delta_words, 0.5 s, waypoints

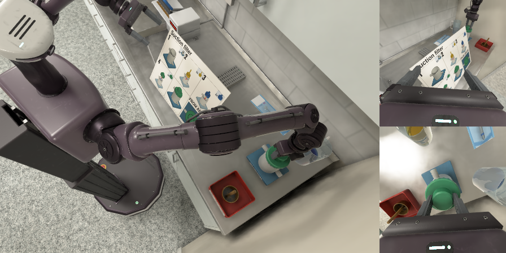R 387 756 236, 0 100 0, 98 0 18, 49. L -127 588 693, 80 54 -28, -35 4 -93, 110. Base. Camera 900, 4 91 42, 100 -4 0

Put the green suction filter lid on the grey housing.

R down 2 cw 11 close 10 L left 1 tipaway 0 B500500500
